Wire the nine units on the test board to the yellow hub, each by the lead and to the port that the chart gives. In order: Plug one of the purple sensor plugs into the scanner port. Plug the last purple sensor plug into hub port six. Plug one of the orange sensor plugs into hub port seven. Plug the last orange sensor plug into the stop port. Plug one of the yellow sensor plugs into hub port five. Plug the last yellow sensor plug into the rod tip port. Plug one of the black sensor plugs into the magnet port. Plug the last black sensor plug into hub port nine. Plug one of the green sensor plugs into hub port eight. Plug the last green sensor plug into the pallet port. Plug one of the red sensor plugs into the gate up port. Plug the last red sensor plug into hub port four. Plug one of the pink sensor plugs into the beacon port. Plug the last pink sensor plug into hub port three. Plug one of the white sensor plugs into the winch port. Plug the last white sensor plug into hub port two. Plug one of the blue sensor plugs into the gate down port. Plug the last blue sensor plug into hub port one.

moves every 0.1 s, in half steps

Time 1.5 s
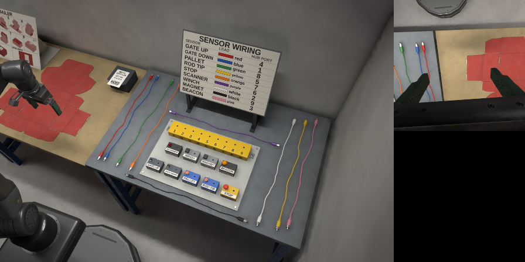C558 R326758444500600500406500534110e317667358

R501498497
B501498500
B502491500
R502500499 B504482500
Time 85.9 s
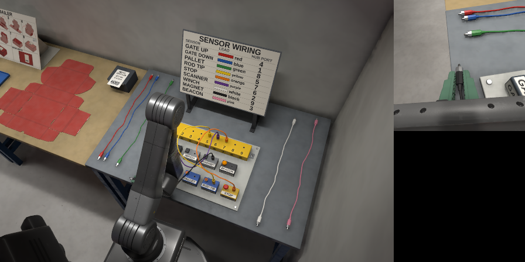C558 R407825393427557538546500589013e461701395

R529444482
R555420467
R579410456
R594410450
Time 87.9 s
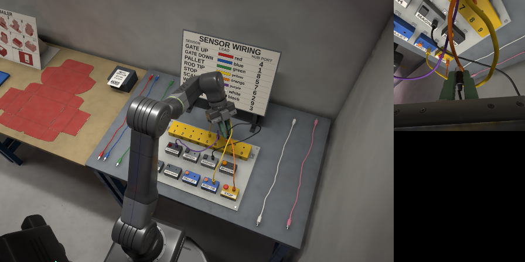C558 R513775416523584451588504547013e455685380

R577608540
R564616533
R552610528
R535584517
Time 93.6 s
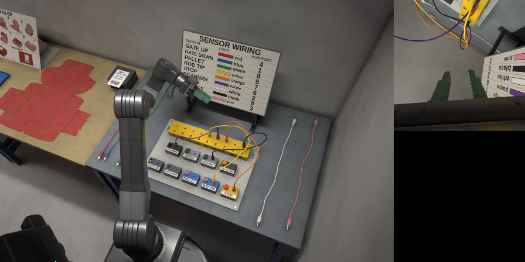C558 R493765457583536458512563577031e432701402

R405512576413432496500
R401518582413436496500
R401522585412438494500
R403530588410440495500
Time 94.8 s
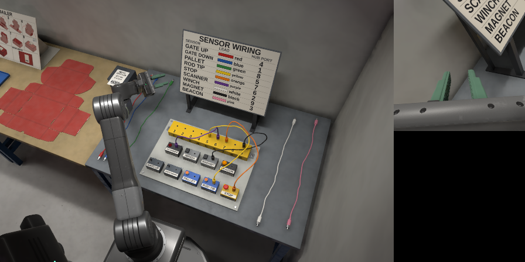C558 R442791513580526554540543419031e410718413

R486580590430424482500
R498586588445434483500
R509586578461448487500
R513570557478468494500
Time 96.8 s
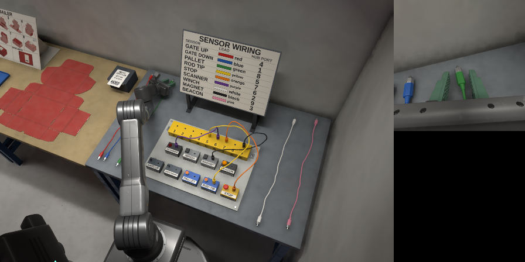C558 R443825538550547572582500443034e421742424

R502498499500500500466
hold
hold
hold
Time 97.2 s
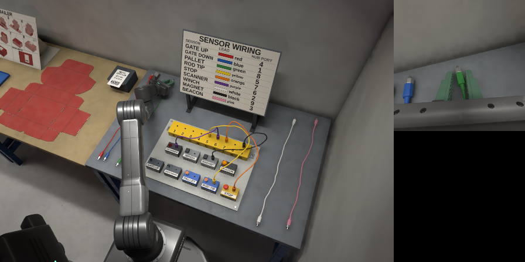C558 R443825538550547572582500443013e421742424

hold
hold
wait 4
R503496496
hold
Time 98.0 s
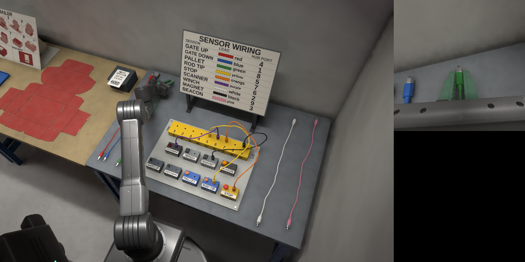C558 R443825538550547572582500443013e421742424

hold
hold
R501476493
R499448489
R497414479
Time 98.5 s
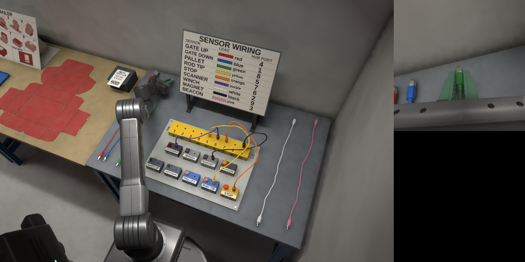C558 R443820537550547572582500443013e421737423

R498392467
R502378451501502502500
R505380440500506504500
R512386427498514517500
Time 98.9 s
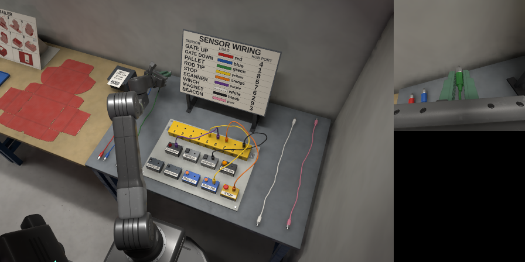C558 R443800530551547572582501442013e421716413

R519392419498526529500
R531402407499540544500
R538418399502550556500
R549434390507560567500
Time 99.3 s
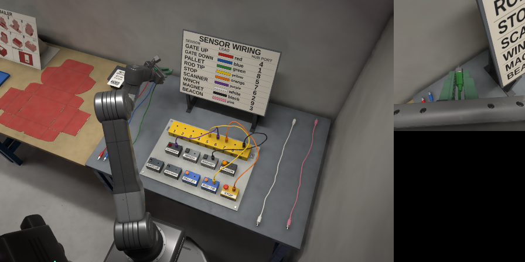C558 R449776510551562559560524424013e421695396

R556446387512566571500
R567460385515570567500
R572472387515570565500
R578484388518570561500
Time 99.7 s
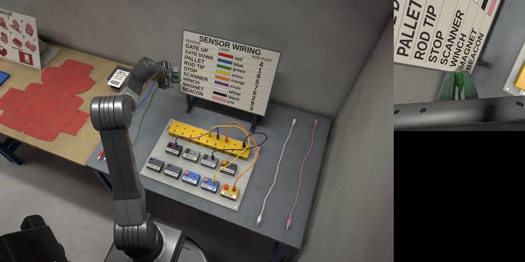C558 R462767486540580545500549413013e427681378

R583490390519570556500
R587500392517570552500
R590506398517570552500
R591514404517568552500
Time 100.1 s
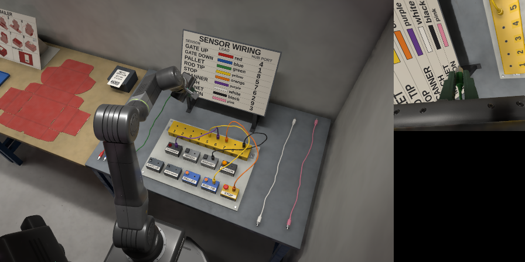C558 R480767464528588539440548436013e436673364

R592520406517566552500
R595526411517564552500
R595532415517560552500
R592544423517552548500
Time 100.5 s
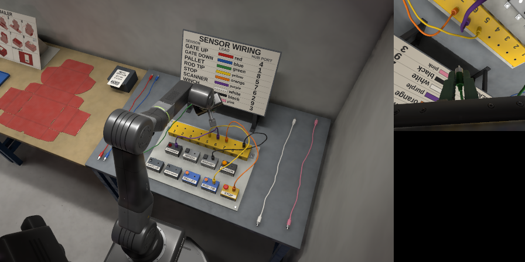C558 R500772445512590542405522478013e446672357

R589558430517542539500
R582576438515532526500
R571590447510520517500
R549598461506510510500
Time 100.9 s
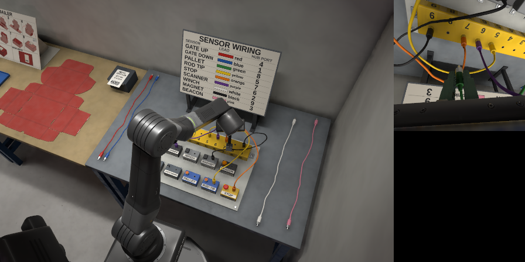C558 R516786433503587549400503502013e461676359

R532596475502504503500
R516582487
R507560492
R500532496
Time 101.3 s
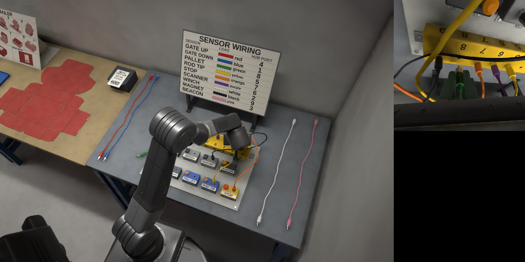C558 R523806429502586550400499505013e471683366

hold
hold
hold
hold
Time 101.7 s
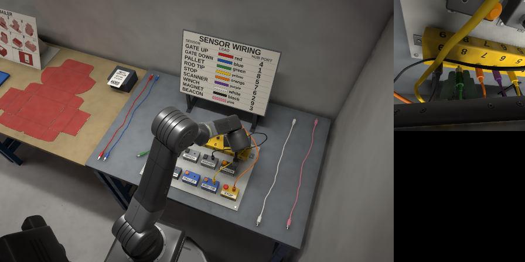C558 R523807429502586550400500505013e472684366

hold
R496498500
hold
R496498500
hold
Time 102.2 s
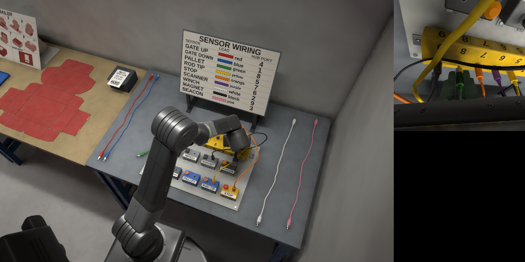C558 R523807429502586550400500505013e472684366

hold
hold
R499504498
R499512498
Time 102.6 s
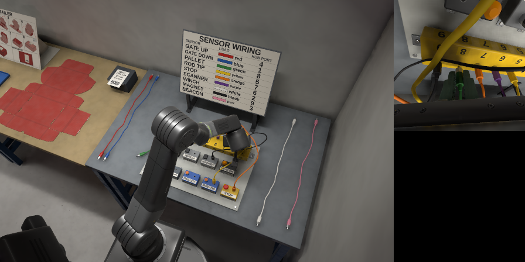C558 R523808429502586550400500505013e472684366

R499516498
R497514499
R497514499
R499518498
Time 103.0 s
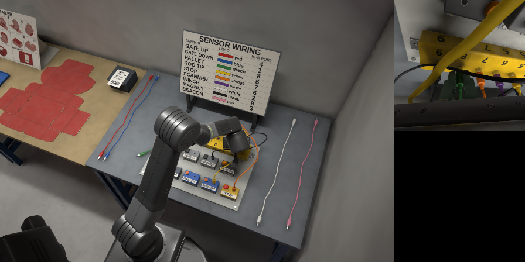C558 R523811429502586551400500505013e474686368

R499520498
R497522499
R497520499
R496512497
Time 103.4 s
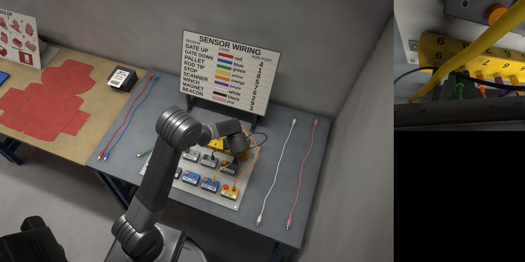C558 R523813429503586551400500505013e475687369

R496504497
R498498497
R498496497
hold
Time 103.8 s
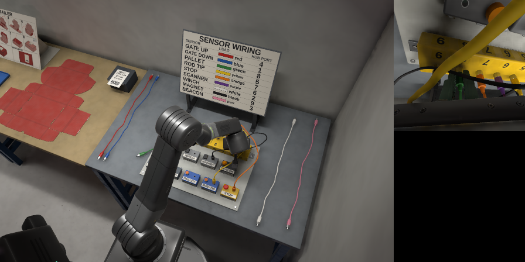C558 R523812429502586550400500505013e474687368

hold
R498496497500500500510
hold
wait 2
R496484493
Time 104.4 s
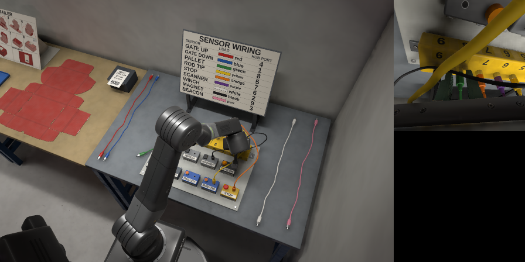C558 R523812429502586550400500505023e474686368

R495458482
R491424471
R485396465
R476382470497498502500
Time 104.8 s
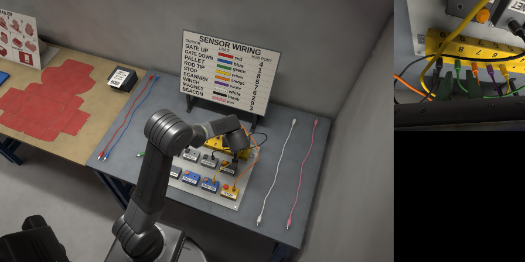C558 R521798424502586551400500505023e466678359

R467376482491496505500
R452378497481492511500
R438384507468490516500
R421404514451492518504
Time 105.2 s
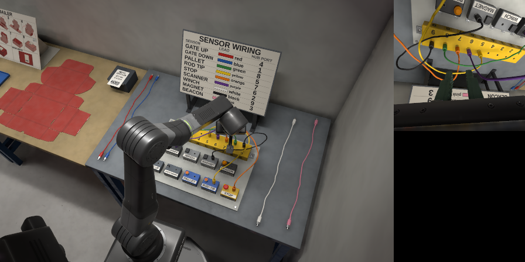C558 R514775422496591542400495501023e453671349

R401426519436500517500
R384458518433510515506
R372490516438524512500
R370520513444534510500
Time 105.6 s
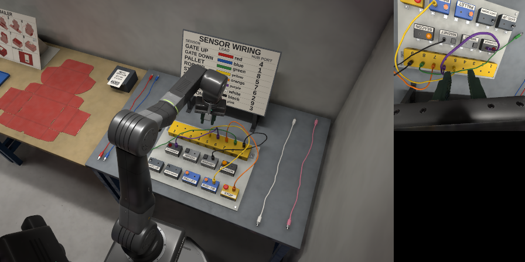C558 R489762425485599496402485514029e447672358

R371540510449540512500
R377554509456546515503
R380564507460548518500
R384572505461548520500
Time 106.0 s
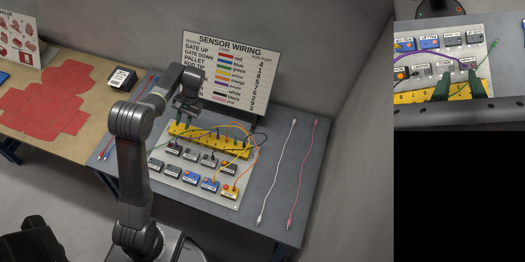C558 R463773427470591471414487548032e443677371

R386576504459546521500
R390580504461542520500
R392584503465536519500
R394586502472528516500
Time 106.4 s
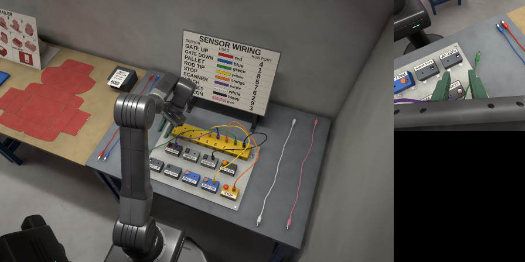C558 R440789428448575459433494574032e442686385

R398588502479520512500
R405588498486512508500
R416586494493508504500
R433574491
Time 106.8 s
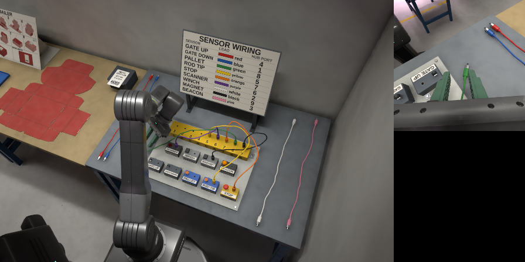C558 R423805428440568457441500581032e436696397

R454556491
R474536494501500502500
R490516494
R498502497
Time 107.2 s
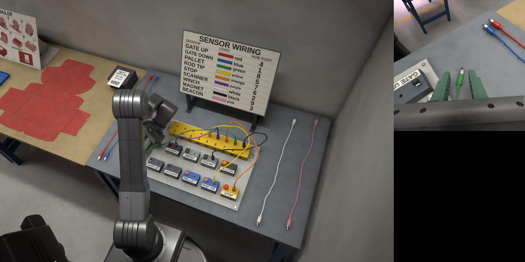C558 R414816427439567457442500581032e433700401

hold
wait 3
R503500496
hold
hold
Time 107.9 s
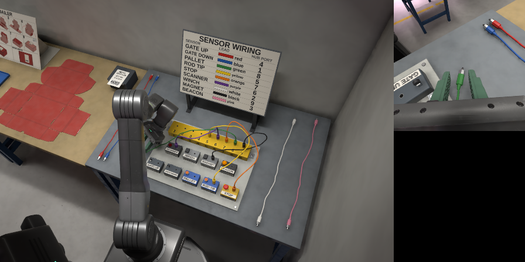C558 R414816427439567457442500581032e434700401

hold
R497512495500500500503
R493526492
R491534491
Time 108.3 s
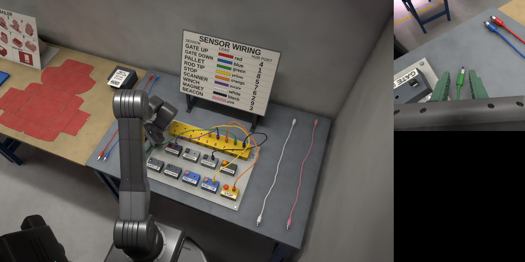C558 R414819426439567457442500581033e433701402

R493532492500502500500
R497526495
R498518497
R499508498
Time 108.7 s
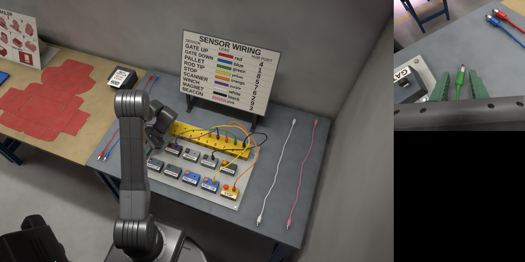C558 R412825425439567457443500582035e433705405

hold
hold
R502498499500500500465
hold
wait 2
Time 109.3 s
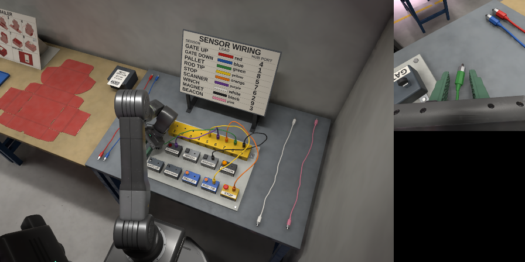C558 R412825426439567457443500582035e433705405

hold
hold
hold
hold
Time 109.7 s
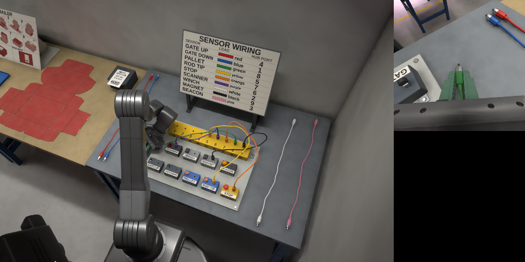C558 R412825426439567457443500582013e433705405

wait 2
R503468494
R506432485502500499500
R517402468500502491500
R530394447497504481500
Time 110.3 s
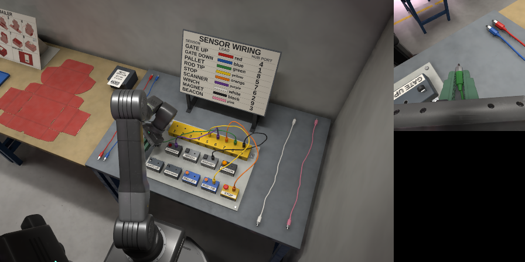C558 R414813423440568458443501582013e433695397

R543400426496510463500
R554412413497514445500
R566426404499522425500
R579436403506528412500
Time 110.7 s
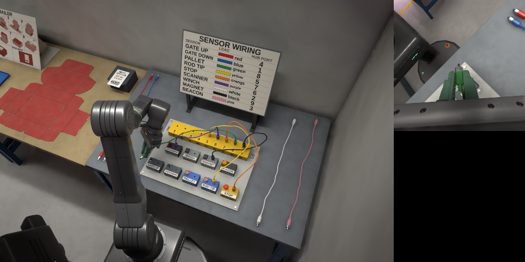C558 R425794405465586462458522588013e429675367

R595444415517534406500
R609452433525540404500
R623470462525546409500
R632492486521550415500
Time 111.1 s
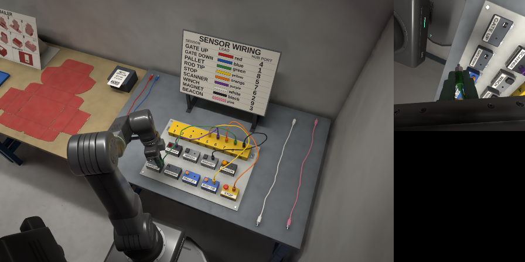C558 R444785392513596477496524597013e427665338

R630526503518550426500
R618556507517542436500
R591584507512526456500
R560596505506512478500
